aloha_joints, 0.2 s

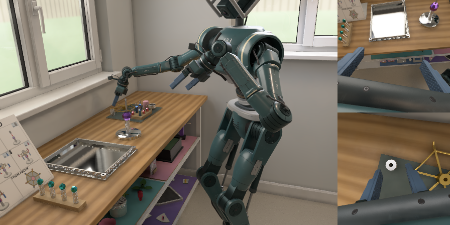R joints 35 55 -30 61 -123 60 10, 551 -566 89, 42 -12 -90, -30 -95 -1, 46. L joints 28 52 -3 144 -109 91 -1, 388 194 356, 59 -43 -68, -76 -60 -27, 110. Torso joints 434. Base. Camera 792 1293 660, -29 -90 -33, -95 31 -3
[0.491, 0.908, -0.058, 2.510, -1.897, 1.583, -0.020, 1.00, 0.617, 0.968, -0.522, 1.066, -2.142, 1.042, 0.174, 0.41, 0.434, 0.000, 0.000, 0.000]

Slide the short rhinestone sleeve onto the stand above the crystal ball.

[0.491, 0.908, -0.057, 2.511, -1.897, 1.583, -0.020, 1.00, 0.632, 0.944, -0.529, 1.024, -2.172, 1.014, 0.189, 0.41, 0.434, 0.000, 0.000, 0.000]
